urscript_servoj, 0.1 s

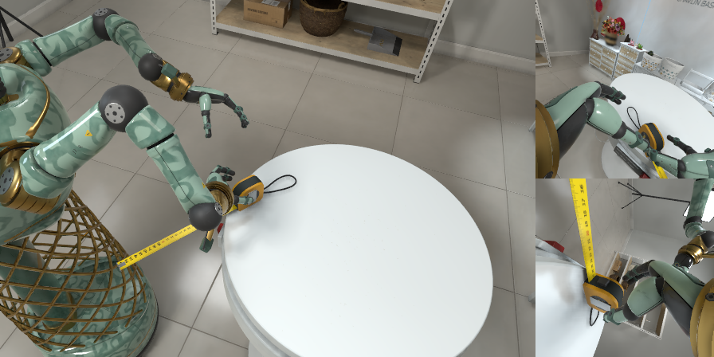R joints 132 4 -42 105 -89 88 -30, 441 -238 179, 79 14 -60, -18 98 0, 64, tips 13 2 105, 17 79 106, 3 80 105. L joints 104 14 87 97 51 47 -41, 457 -132 262, 8 -86 -51, -98 -16 11, 80, tips 12 7 104, 18 -85 105, 3 -86 106. Torso joints 543. Camera 219 -744 847, 33 57 -75, 90 -44 6
servoj([2.3109, 0.0684, -0.7391, 1.8328, -1.5476, 1.5313, -0.5294]) # right
rq_move(51) # right
set_thumb([0.013, 0.002, 0.105]) # right
set_index([0.017, 0.079, 0.106]) # right
set_middle([0.003, 0.080, 0.105]) # right
servoj([1.8091, 0.2383, 1.5164, 1.6922, 0.8944, 0.8228, -0.7228]) # left
rq_move(3) # left
set_thumb([0.012, 0.007, 0.104]) # left
set_index([0.018, -0.085, 0.105]) # left
set_middle([0.003, -0.086, 0.106]) # left
set_torso([0.543])

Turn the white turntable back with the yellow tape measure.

servoj([2.2588, 0.0776, -0.7028, 1.7753, -1.5081, 1.5029, -0.5142]) # right
rq_move(73) # right
set_thumb([0.013, 0.006, 0.105]) # right
set_index([0.017, 0.076, 0.106]) # right
set_middle([0.003, 0.075, 0.105]) # right
servoj([1.8092, 0.2388, 1.5167, 1.6937, 0.8936, 0.8234, -0.7218]) # left
rq_move(2) # left
set_middle([0.003, -0.086, 0.105]) # left
